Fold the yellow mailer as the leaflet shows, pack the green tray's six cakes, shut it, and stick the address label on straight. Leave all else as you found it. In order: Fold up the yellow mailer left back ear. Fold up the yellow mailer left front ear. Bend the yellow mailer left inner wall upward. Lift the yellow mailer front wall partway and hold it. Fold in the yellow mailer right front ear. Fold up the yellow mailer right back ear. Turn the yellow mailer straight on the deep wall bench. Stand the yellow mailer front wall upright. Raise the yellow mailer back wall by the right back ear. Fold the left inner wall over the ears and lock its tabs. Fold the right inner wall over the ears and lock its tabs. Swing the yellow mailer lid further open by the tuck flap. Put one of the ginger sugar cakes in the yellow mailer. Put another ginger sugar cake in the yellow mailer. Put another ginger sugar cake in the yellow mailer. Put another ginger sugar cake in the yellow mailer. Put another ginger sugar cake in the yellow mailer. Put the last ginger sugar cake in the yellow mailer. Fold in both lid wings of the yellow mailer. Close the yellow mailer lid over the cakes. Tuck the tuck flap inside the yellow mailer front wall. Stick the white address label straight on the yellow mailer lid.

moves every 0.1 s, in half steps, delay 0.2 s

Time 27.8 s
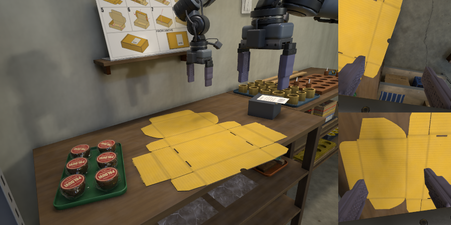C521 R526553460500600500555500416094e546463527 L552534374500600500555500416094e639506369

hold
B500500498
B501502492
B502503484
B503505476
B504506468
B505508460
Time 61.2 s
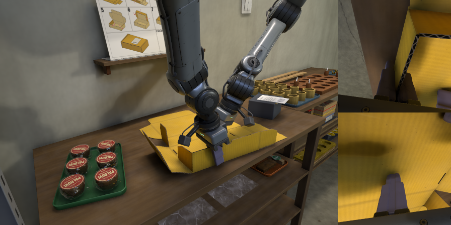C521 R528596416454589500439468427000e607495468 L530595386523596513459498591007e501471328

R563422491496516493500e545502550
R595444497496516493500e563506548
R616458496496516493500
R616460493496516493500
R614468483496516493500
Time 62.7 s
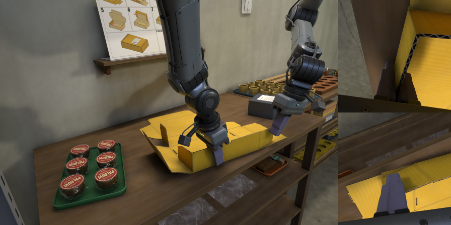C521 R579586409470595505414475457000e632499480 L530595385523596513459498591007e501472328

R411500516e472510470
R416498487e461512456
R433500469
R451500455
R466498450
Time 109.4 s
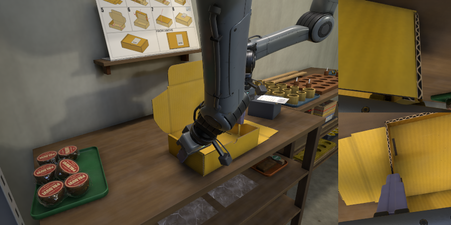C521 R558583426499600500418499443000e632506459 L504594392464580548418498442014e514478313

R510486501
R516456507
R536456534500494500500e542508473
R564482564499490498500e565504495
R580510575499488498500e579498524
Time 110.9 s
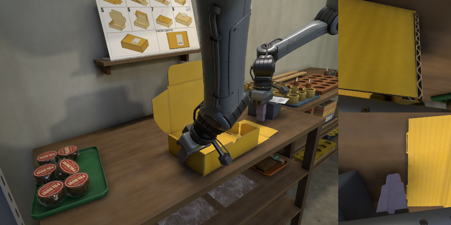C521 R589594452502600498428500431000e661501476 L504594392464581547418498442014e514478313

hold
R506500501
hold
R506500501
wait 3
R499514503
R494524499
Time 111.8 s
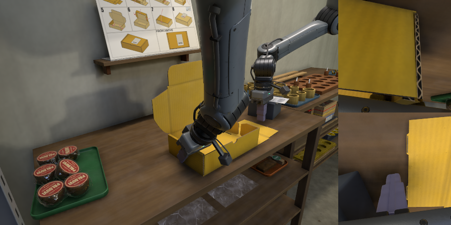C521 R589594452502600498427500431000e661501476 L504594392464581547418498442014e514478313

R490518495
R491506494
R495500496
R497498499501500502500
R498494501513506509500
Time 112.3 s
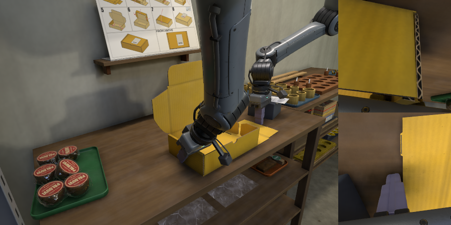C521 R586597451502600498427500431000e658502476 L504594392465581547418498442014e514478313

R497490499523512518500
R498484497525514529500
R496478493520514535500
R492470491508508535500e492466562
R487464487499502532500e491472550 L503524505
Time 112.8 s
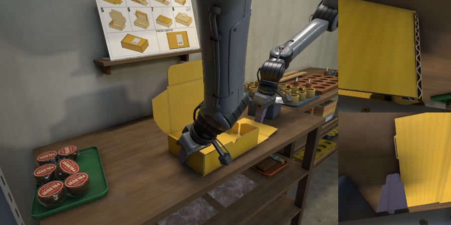C521 R586595451486598514422498438000e661498482 L504594392464581547419498442014e514478313

R480460484493498526500
R472460478489494524500
R464464473484490524500
R459474469483488525500
R458488467483490522500
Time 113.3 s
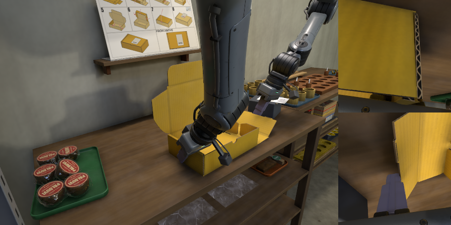C521 R582586448465593513423479439000e660492494 L503594392464581547419498442014e514478313

R457502468486492518500
R474516481493494511500e482510490
R495528496498498504500e486508492
R504536502500500500500e488508489
R508540505501500497500
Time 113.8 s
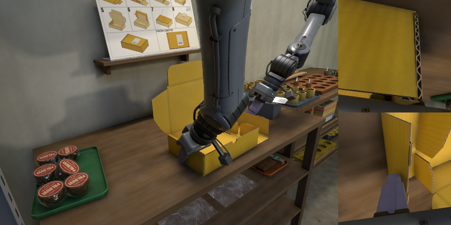C521 R571585440448586498434459437000e658492493 L503594392464581547419498442014e514478313

R507536503502502496500
R506530501502502496500
R502514499
R498494497
R491474494
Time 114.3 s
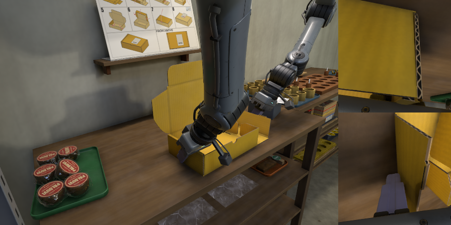C521 R572594441450587500432461438000e656495490 L503594392464581547419498442014e514478313

R486460490501500497540
R478454483502500496540
R471454480504502495540e476506499
R468460480504502495540
R469470481504502495540
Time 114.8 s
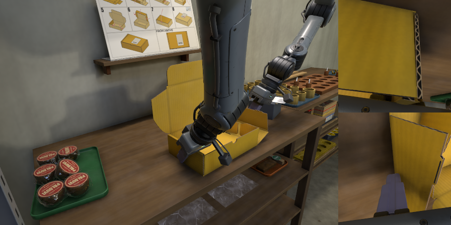C521 R569585438452588502431464437000e655494491 L503594392464581547419498442014e514478313

R468480480502502496540
R466488479501502497540
R466496479500500500527
R466502479500500500500
R466506479e465510477
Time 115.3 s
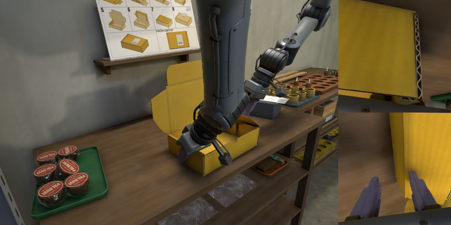C521 R560579433455589504429467438047e649497487 L503594392464581547419498442014e514478313

R468508480
R482506490
R496504498
hold
hold
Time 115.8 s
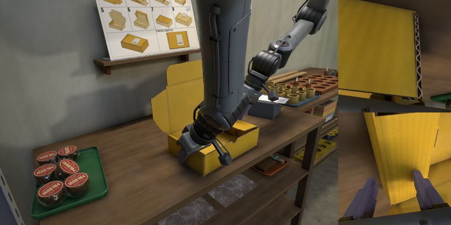C521 R552580428455589504429467438060e641500481 L503594391464581547419498442014e514478313

R505502504500500500486
hold
hold
hold
hold
hold
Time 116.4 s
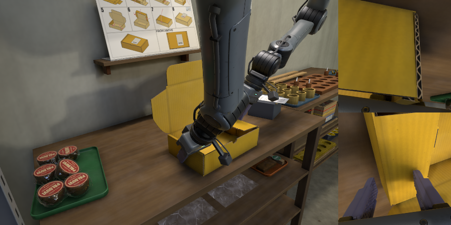C521 R552580428455589504429467438060e642500481 L503594391464581547419498442014e514478313

R504504502
R505506497503502498500
R506508491508502497500
R504514491517504494500
R504520495526508489500
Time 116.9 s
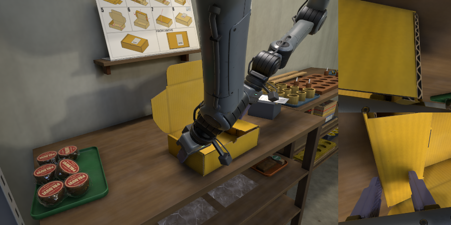C521 R552580427455589504429467438046e641500481 L503594391464581547419498442014e514478313

R503522498527508490500
R506524501527508495500
R507524503526508496500
R508524505524508497500
R514522510526510496500
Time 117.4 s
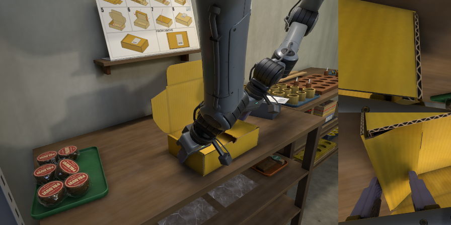C521 R552585425461588526423484438046e627501474 L503594391464581547419498442014e514478313

R518520514526512493500
R520518516524512492500
R521516515518510496500
R515510509511504498500
hold
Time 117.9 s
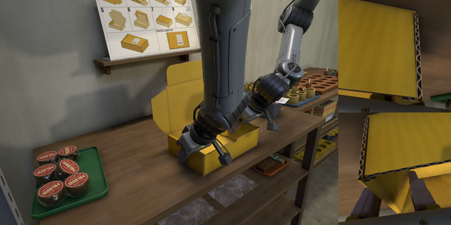C521 R554590427467581549417501444046e617501464 L503594391464581547419498442014e514478313

hold
R508502505502500499460
R508502505502500499460
R508502505499500498460
hold
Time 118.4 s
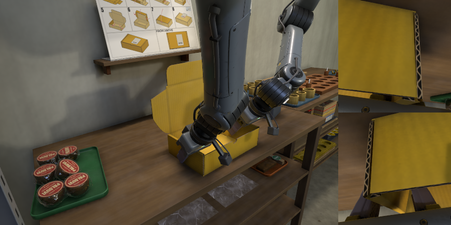C521 R555591428468579553416503445047e615501461 L503594391464581547419498442014e514478313

R511504510502500496462
R516504514
hold
hold
hold
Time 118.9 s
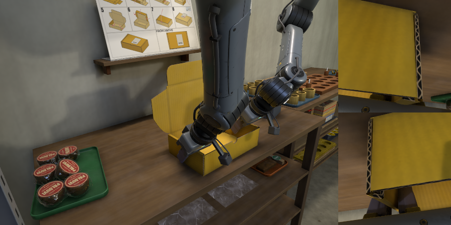C521 R555591428466578552417501444014e615500462 L504594392465581547418498442014e514478313

hold
R506500506501504497506
R506496506
hold
R507500507
R507514507
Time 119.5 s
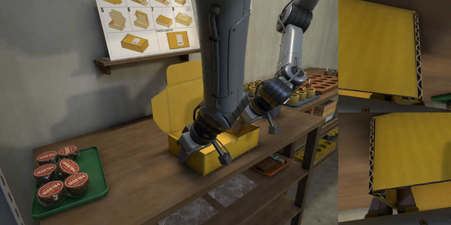C521 R555591428466578552418502443013e615501463 L504594392465581547418498442014e514478313

R506528506501504497500
R506534506501502497506
R506536506500502500506
R506530506
hold
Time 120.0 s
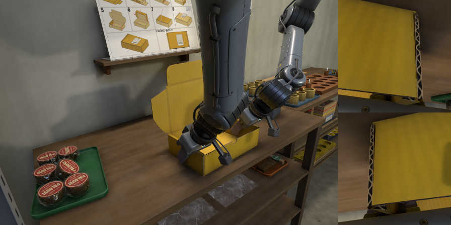C521 R555593428467579551418502443015e616501461 L504594392465581547419498442014e514478313

hold
R506522510510502501506
hold
hold
hold
hold
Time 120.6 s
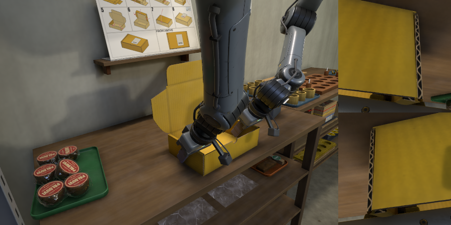C521 R555594427468581548417501444014e618502461 L504594392465581547419498442014e514478313

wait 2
L500510504508498505512
L500498504508500505500
L500496504508500505500
L499492506505500504500
L500468504498500497500
L500438504491500489500e467448481
L498418504480500484500
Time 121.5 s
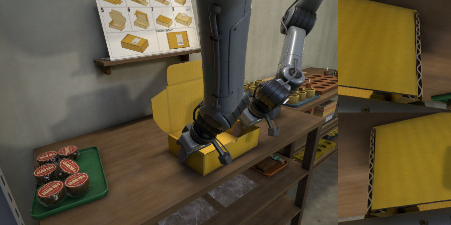C521 R555594427468582549417501444014e618502461 L504594392465580548418499442014e514477313

R500522507513504499506 L496408500477500482500
R504522510 L507400500482500486500
R508522514509498504506 L525398510490502492500
L529394512494502494500
L527394514495500496474
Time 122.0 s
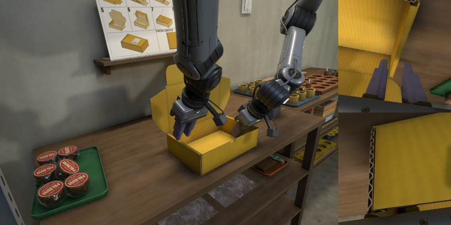C521 R555594427469581549416501445014e618502460 L504572393475590535418499442026e505462307

L528396518495500496500e480466506
L525396522495500496500e474474523
L521400534495500496500e468490546
L519404545495500496500
L514406553493500497500
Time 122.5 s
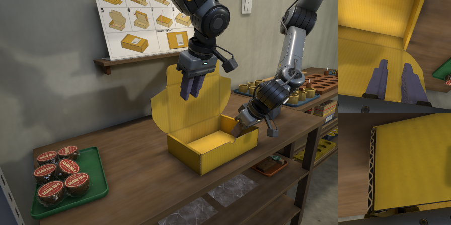C521 R555594427469581549416501445014e618502460 L511543398479593531418500443025e501452307

L510416557493500497500e450482616
L492454574493500497500e454464619
L474492582493500497500e467462606
L480506555e485478563
L496502519
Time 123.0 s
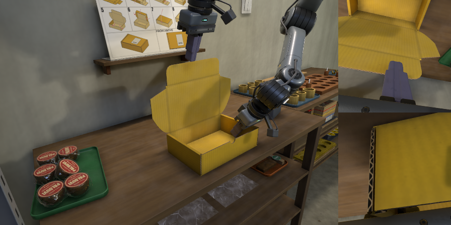C521 R555594427469581549416501445014e618502460 L512521413482594527418501443000e489449332

hold
hold
L505516492500502500500e500496493
L509530485500504500500e501496487
L510528482500504500500e502498485
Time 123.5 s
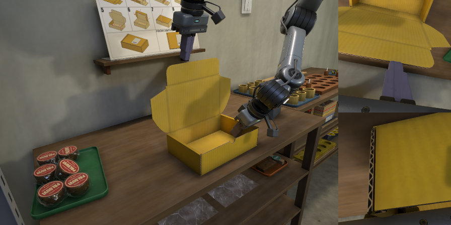C521 R555594427469581549416501445014e618502460 L510522420483595526418500443000e487446340

L512518485
L513520483
L514526482
L517538475
L521554473
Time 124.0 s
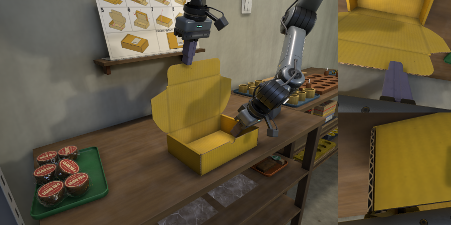C521 R555594427469581549416501445014e618502460 L512525417482595527417500445000e487445336

L510568486
L493564511
L481560533
L470556550
L463554561
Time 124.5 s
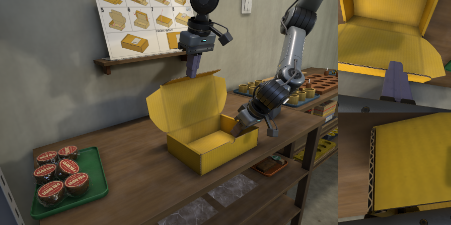C521 R555594427469581549416501445014e618502460 L513536415483595526416500445000e489450333

L460554565
L463554561
L469554552
L480544536
L489530524
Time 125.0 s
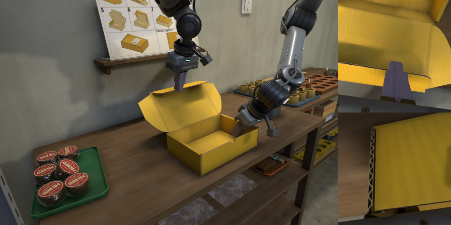C521 R555594427469581549416501445014e618502460 L503551430483595526416500445000e490458345

L497518511
L503502501
L512464485
L520428476
L525414468e483458473
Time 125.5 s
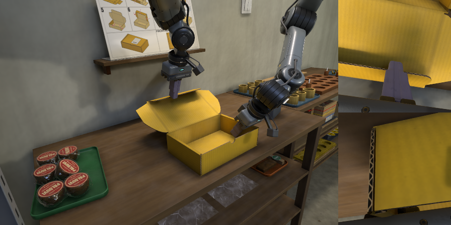C521 R555594427469581549416501445014e618502460 L499557435483595526416500445000e492461350

L528416461
L535428447
L542444438e492466460
L530468458e494472480
Le499490494
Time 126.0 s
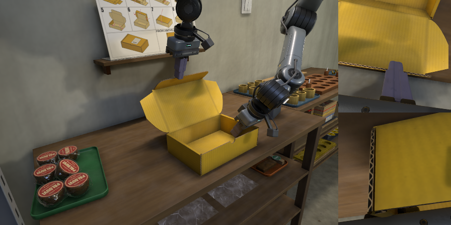C521 R555594427469581549416501445014e618502460 L506536426483595526416500445000e488452341

hold
hold
hold
hold
L504500500
hold
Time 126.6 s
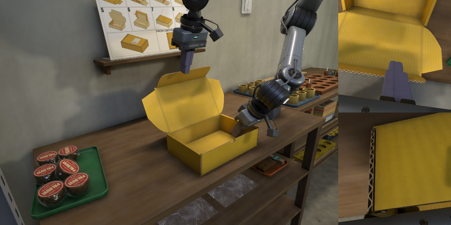C521 R555594427469581549416501445014e618502460 L509532420483595526416500445000e488449338

hold
L503502501
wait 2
R505508508509500504512 L476502454497502499500
R503496505509502504500 L450502409493504497500
R499494498 L437504388492506495500
R496492498504500502500 L431510401493506497500
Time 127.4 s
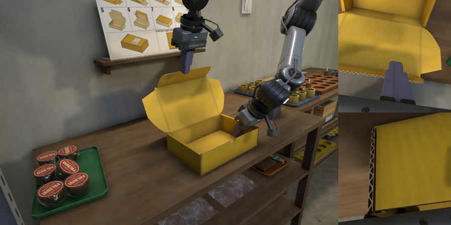C521 R555594428469581550416501446014e618502460 L508532417483595525416500446000e488448334

R497470502494498499500 L417532436493506497500
R498442501486498492500 L406558471492506495500e503500493
R499422506478498488500 L401570493492506495500e492512524
R500416504473500486500 L399572497493506497500e488520538
R517416513472502501500 L401574496493506497500e488524548
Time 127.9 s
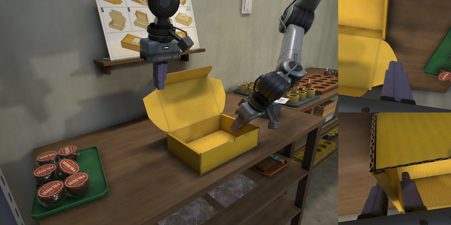C521 R555587427470584546416501445026e619501466 L487539395489597519413500450000e493442314

R536424527475504516500 L401574496493506497500
R537440552476504522500 L401574501493506497500
R526456568475504525474e611470572 L405572498493506497500
R516468575478506525500e625474545 L411566497494504499500
R510478576481506522500e624478517 L418564497494504499500e499532604
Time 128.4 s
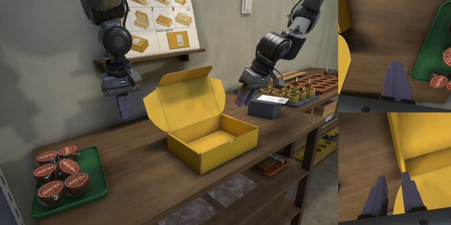C521 R561566433467591525416484448026e638499484 L459559394494599514410500456000e490449329

R508484577481504522500e615472510 L439548496494504499500e502520593
R509482589480504524500e602458523 L468518501
R509484570481504519500 L491502501
R506492529
L498500497
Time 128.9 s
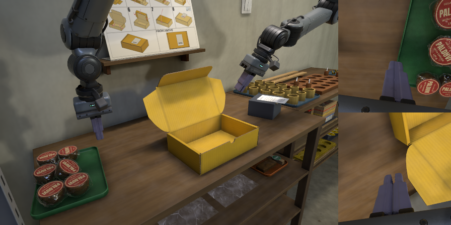C521 R564559455449585509420456458000e669490492 L441573394496599510409500459000e490456351

R497500499
hold
hold
hold
R499502498
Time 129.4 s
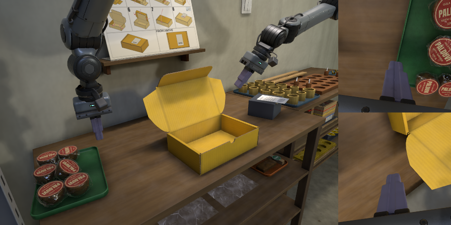C521 R565558459446584506422452461000e673488494 L441573393496599510409500459000e490456350

R496502498 L499500498
L497500499
hold
hold
hold
hold
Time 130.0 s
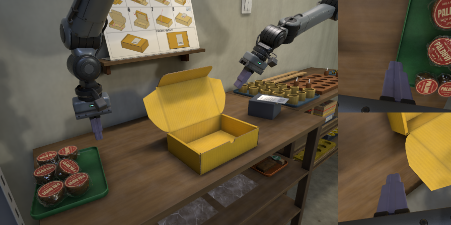C521 R564558459446584506422452461000e673488494 L441573393496599510409500459000e490456351

hold
R500498500e502508503 L500498500e496502490
Re504516507 Le492506484
Re504524507 Le492510479
Re504526507 Le492510479
R500500500e504528507 Le492512479
Re503530508 L500500500e493514481
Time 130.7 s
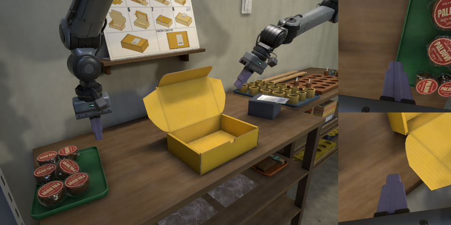C521 R564558459446584506422452461000e673491495 L441572393495599510409500459000e488457348

Re501528506 Le494514483
R500500500e502524503 L500500500e494512487
R500502500e501520502 L500502500e497508492
Re501512502 Le498506497
hold
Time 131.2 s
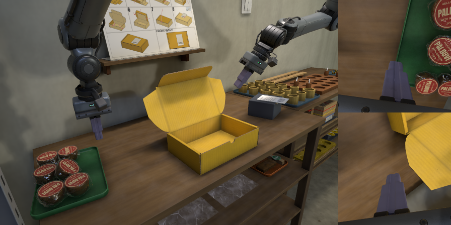C521 R564558459446584506422452461000e674499496 L441572393495599510409500459000e487461343

hold
hold
hold
L501500497
R501500497500498500500 L503500493 B501501498
R503500493 L506500487500498500500 B503501496
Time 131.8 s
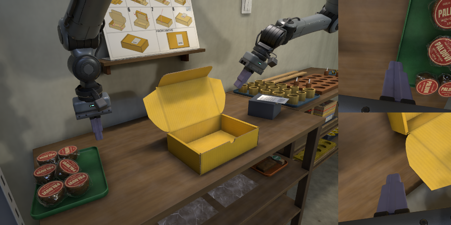C521 R564558459446584506422452461000e673500496 L441573393496599510409500459000e487462342

R504500491500498500500 L511500479500496500500 B506502494
R507502489500496500500 L515500474500496500500 B508502491
R508500486500494500500 L516500469500496500500 B509503489
R509500485500494500500 L522500463500496500500 B510504487
R510500482500494500500 L523500455500494500500 B512504486
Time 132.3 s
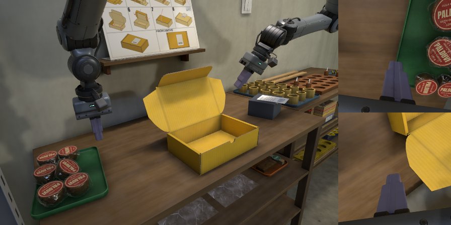C521 R564558459446584505422452460000e674500496 L441573393495599510409500459000e484461340

R510502478500494500500 L523500450500494500500 B513504484
R511500479500494500500 L527500452500494500500 B514505483
R512500478500494500500 L529500449500492500500 B514505482
R511500476500494500500 L529502444500492500500 B515505482
R514500477500492500500 L532502445500494500500 B515505482
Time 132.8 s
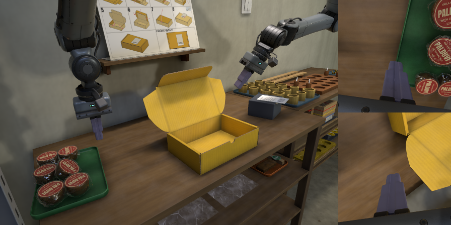C521 R564558459446584505422452460000e675500495 L441573393495599509409499459000e476459337

R512500478500492500500 L529500449502494499500 B515505482
R512500478500494500500 L528500447502492499500 B514505483
R512500478500494500500 L526500448499492498500 B513504484
R511500479500494500500 L525500454499494498500 B513504484
R511500484500494500500 L524500459500496500500 B512504485
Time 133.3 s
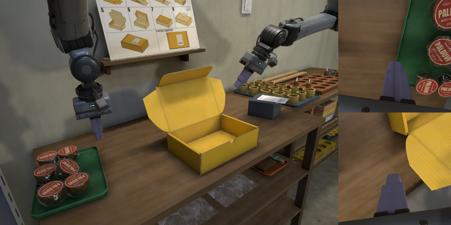C521 R564558459446584505422452460000e676499493 L441573393495599510409500459000e469456334

R508500486501494502500 L519500462500496500500 B510504487
R508502486500496500500 L517502466500496500500 B508503490
R506502487500498500500 L515502474500496500500 B507502492
R504500491500498500500 L511500484 B506502494
L505500490500498500500 B504501496
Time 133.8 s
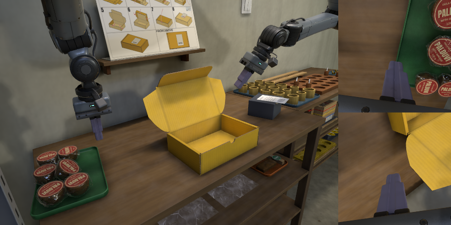C521 R564558459446584506422452460000e677498491 L441573393496599510409500459000e463453335

R502500499 L503500493
hold
R502500499
hold
hold
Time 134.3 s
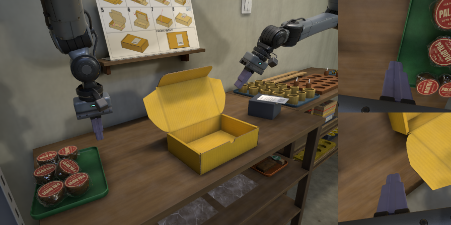C521 R565558459446584506422452461000e677498490 L441573393496599510409500459000e461452336

hold
L483526499
L463550497
L457560499
L461560498
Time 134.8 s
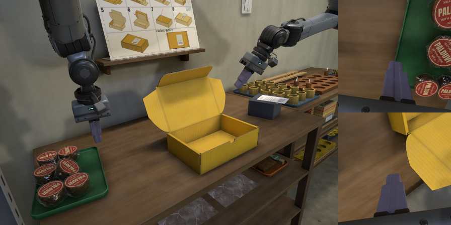C521 R564558459446584506422452461000e677498490 L440575393496599510409500459000e461453337

L477562498
L490560499
L500546500
L503526501
L507512503
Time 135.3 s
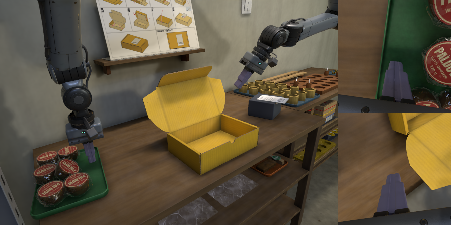C521 R564558459446584506422452461000e677498490 L432593393496599510409500459000e460463347

L515504505
L524500508500502500500
L529500508500506500500
L530500507500508500500
L534500509500508500500
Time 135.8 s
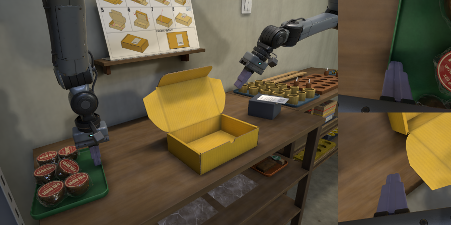C521 R564558459446584506422452461000e677498490 L435595394496599510409500460000e460466349

L532500510500506500500
L531500509500506500500
L530500507500508500500e498496501
L532500506501508497500e498496504
L531500509501506497500
